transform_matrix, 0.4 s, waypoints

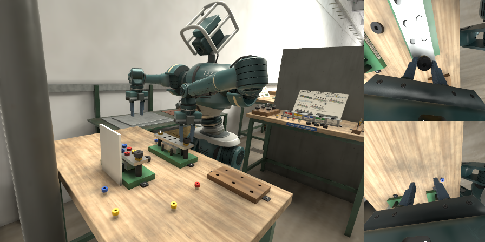R 301 -262 166, 0 1 -100, -100 0 0, 46. L 269 88 116, 0 0 -100, -88 48 0, 35. Base. Camera 854 651 402, -68 -69 -25, -72 69 5
right matrix: 0.000 -1.000 0.002 0.301 -1.000 0.000 0.008 -0.262 -0.008 -0.002 -1.000 0.166; gripper: 0.046
left matrix: -0.481 -0.877 -0.002 0.269 -0.877 0.481 -0.001 0.088 0.002 0.002 -1.000 0.116; gripper: 0.035
base: 0.000 0.000 0.000

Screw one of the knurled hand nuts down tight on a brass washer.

left matrix: -0.640 -0.769 -0.003 0.269 -0.769 0.640 -0.001 0.088 0.002 0.001 -1.000 0.116; gripper: 0.001
